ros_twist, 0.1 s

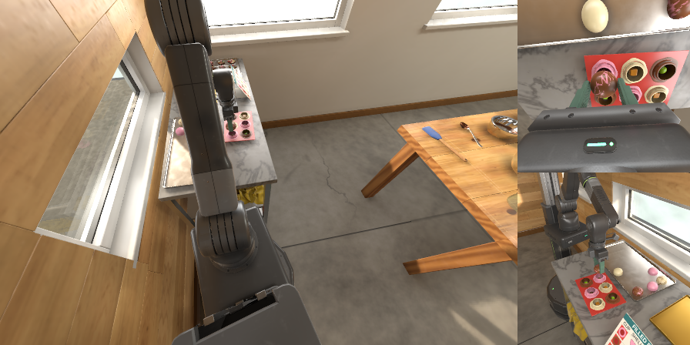R 596 -155 89, 0 0 -100, 97 -23 0, 50. Base. Camera -102 -27 692, 52 -21 -83, -37 -93 0

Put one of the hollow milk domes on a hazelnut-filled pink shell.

twist: {linear: {x: 0.001, y: 0.001, z: -0.013}, angular: {x: 0.00, y: 0.00, z: 0.00}}
gripper: {position: 0.047}
cmd_vel: {linear: {x: 0.000, y: 0.000}, angular: {z: 0.00}}
